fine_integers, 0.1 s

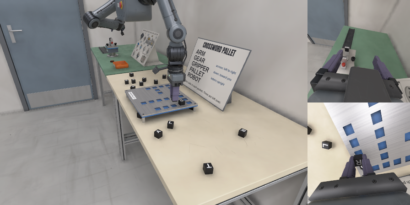R 2 -634 929, 0 0 -100, 17 99 0, 24. L 0 637 1109, 0 91 -42, 100 0 -1, 94. Base. Camera -384 -1396 1324, 31 84 -45, 94 -35 -2
227,-63414,92938,-2703,-31272,73,2374,-25,63666,110871,-15258,-15181,-9660,9400,0,0,0

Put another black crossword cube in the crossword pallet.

17,-57466,92938,-1885,-31357,-58,1478,-17,63661,110886,-15263,-15183,-9648,9400,-3,3,1
